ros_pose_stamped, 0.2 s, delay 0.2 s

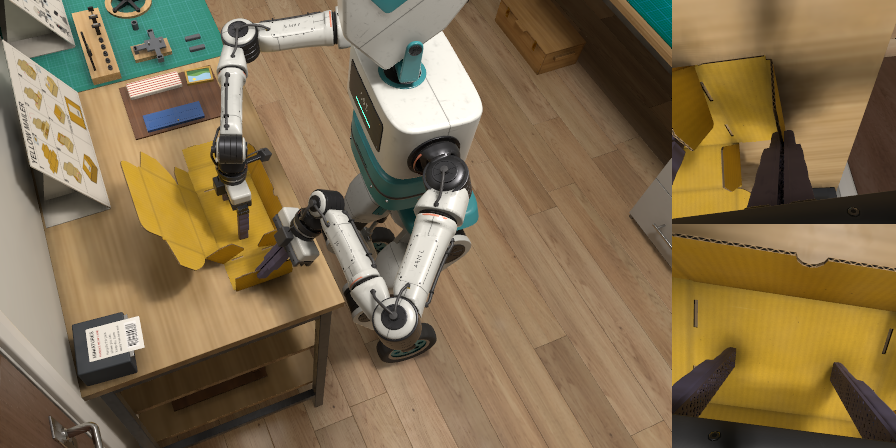R 458 -12 15, 5 0 -100, -10 100 0, 114. L 435 186 60, 58 2 -82, -10 99 -5, 2. Base. Camera 552 903 1424, -20 -49 -85, -95 30 5
right_pose: {position: {x: 0.4582, y: -0.0123, z: 0.0152}, orientation: {x: -0.050, y: 0.998, z: 0.001, w: 0.026}}
right_gripper: {position: 0.1140}
left_pose: {position: {x: 0.4350, y: 0.1861, z: 0.0596}, orientation: {x: -0.056, y: 0.952, z: -0.007, w: 0.302}}
left_gripper: {position: 0.0019}
base: {forward: 0.0000, left: 0.0000, turn_left: 0.000}

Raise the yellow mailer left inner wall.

right_pose: {position: {x: 0.4570, y: -0.0127, z: 0.0022}, orientation: {x: -0.050, y: 0.998, z: 0.000, w: 0.025}}
right_gripper: {position: 0.1141}
left_pose: {position: {x: 0.4370, y: 0.1744, z: 0.0870}, orientation: {x: -0.056, y: 0.952, z: -0.010, w: 0.300}}
left_gripper: {position: 0.0000}
